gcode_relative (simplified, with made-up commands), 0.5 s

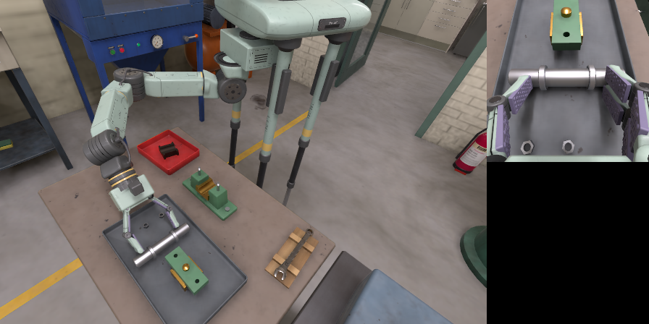R 662 437 40, -19 73 -66, 97 25 0, 88. Base. Camera 687 808 620, -42 -60 -69, -86 50 8

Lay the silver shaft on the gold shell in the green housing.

G91 G1 X0.0 Y0.0 Z0.0 A0.0 B0.0 C0.0 S61.9
